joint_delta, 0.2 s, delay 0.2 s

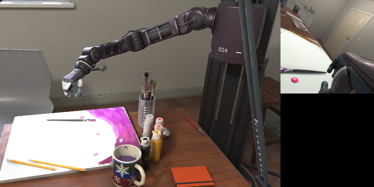R joints 6 63 -1 78 77 -36 -10, 511 -495 80, 31 7 -95, 95 -10 30, 12, tips 14 21 90, 15 56 90, 5 36 61, -8 34 55, -18 33 49. Torso joints 600. Camera 1224 195 572, -79 -43 -43, -49 87 4

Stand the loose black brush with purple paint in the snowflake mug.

R829388295268361372376503t500499501i499504501m500500502r500500501l500500501
